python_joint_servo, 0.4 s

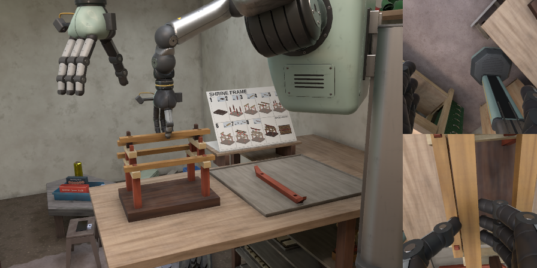R joints 109 20 -123 91 -64 15 -158, 574 -124 266, 3 -1 -100, 74 -67 3, 18, tips 0 -19 144, 23 17 146, 0 17 146, -23 18 146. L joints -15 138 28 122 -66 41 -121, 429 317 485, 0 0 -100, 0 -100 0, 126, tips 0 76 145, 23 -74 147, 0 -74 147, -23 -74 147. Torso joints 927. Base. Camera -117 880 559, 47 -85 -24, -88 -48 -3
right.servo_j([1.901, 0.345, -2.140, 1.589, -1.111, 0.270, -2.756])
right.gripper.move(0.018)
right.move_thumb(0.000, -0.019, 0.144)
right.move_index(0.023, 0.017, 0.146)
right.move_middle(0.000, 0.017, 0.146)
right.move_ring(-0.023, 0.018, 0.146)
left.servo_j([-0.254, 2.403, 0.487, 2.121, -1.156, 0.711, -2.115])
left.gripper.move(0.126)
left.move_thumb(0.000, 0.076, 0.145)
left.move_index(0.023, -0.074, 0.147)
left.move_middle(0.000, -0.074, 0.147)
left.move_ring(-0.023, -0.074, 0.147)
torso.move(0.927)
base.move(0.000, 0.000, 0.000)

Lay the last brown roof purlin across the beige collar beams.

right.servo_j([1.889, 0.331, -2.145, 1.578, -1.112, 0.269, -2.754])
right.gripper.move(0.003)
right.move_thumb(0.000, -0.001, 0.136)
right.move_index(0.023, 0.006, 0.142)
right.move_middle(0.000, 0.007, 0.142)
right.move_ring(-0.023, 0.007, 0.142)
